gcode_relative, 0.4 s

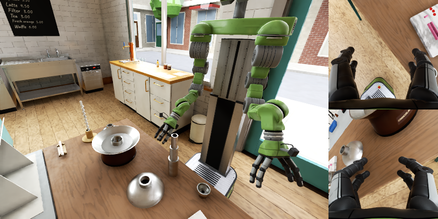R 520 -143 71, 76 -6 -65, -47 -74 -48, 70, tips 18 -43 147, 18 43 147, -18 43 147, -18 -43 147. L 492 416 168, 35 35 -87, 71 -71 0, 126, tips 18 74 147, 18 -74 147, -18 -74 147, -18 74 147. Base. Camera 1035 364 642, -65 -60 -46, -68 73 1

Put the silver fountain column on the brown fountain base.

T1 G91 G1 X8.2 Y52.6 Z6.8 A-9.4 B-5.9 C11.9 S70.1
